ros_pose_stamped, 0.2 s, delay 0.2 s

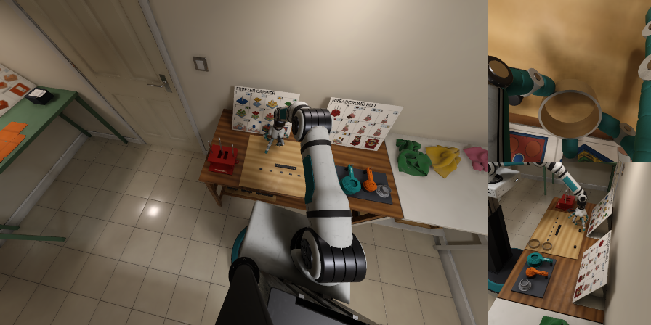R 684 216 53, 0 0 -100, 54 84 1, 57, tips 0 -36 138, 102 -33 138, 22 30 138, -21 30 138, -98 -32 141. Base. Camera 5 209 963, 45 14 -88, 31 -95 0
pose: {position: {x: 0.6840, y: 0.2158, z: 0.0526}, orientation: {x: 0.283, y: 0.959, z: 0.003, w: 0.001}}
gripper: {position: 0.0567}
thumb: {thumb_x: 0.0000, thumb_y: -0.0361, thumb_z: 0.1381}
index: {index_x: 0.1021, index_y: -0.0329, index_z: 0.1383}
middle: {middle_x: 0.0216, middle_y: 0.0297, middle_z: 0.1382}
ring: {ring_x: -0.0208, ring_y: 0.0296, ring_z: 0.1376}
little: {little_x: -0.0979, little_y: -0.0319, little_z: 0.1409}
base: {forward: 0.0000, left: 0.0000, turn_left: 0.000}

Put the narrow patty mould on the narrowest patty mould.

pose: {position: {x: 0.6657, y: 0.1166, z: 0.0679}, orientation: {x: 0.243, y: 0.970, z: 0.001, w: 0.001}}
gripper: {position: 0.0414}
thumb: {thumb_x: 0.0000, thumb_y: -0.0331, thumb_z: 0.1373}
index: {index_x: 0.1018, index_y: -0.0327, index_z: 0.1385}
middle: {middle_x: 0.0200, middle_y: 0.0272, middle_z: 0.1372}
ring: {ring_x: -0.0193, ring_y: 0.0278, ring_z: 0.1368}
little: {little_x: -0.0977, little_y: -0.0319, little_z: 0.1410}
base: {forward: 0.0000, left: -0.0001, turn_left: 0.000}
